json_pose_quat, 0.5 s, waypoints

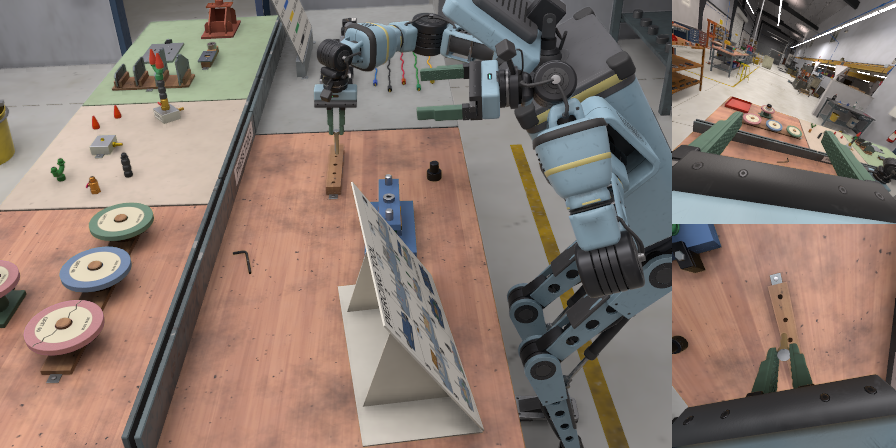R 617 -221 151, 5 0 -100, 100 0 5, 17. L 412 410 512, 99 -11 -7, -10 -98 16, 110. Base. Camera 477 1587 1013, 7 -84 -54, -100 -5 -7
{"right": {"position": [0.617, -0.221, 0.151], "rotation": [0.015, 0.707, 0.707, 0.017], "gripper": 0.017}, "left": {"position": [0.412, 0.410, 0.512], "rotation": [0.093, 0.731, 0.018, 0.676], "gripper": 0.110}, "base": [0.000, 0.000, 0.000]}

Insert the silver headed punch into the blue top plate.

{"right": {"position": [0.544, -0.048, 0.207], "rotation": [0.054, 0.700, 0.699, 0.133], "gripper": 0.008}}
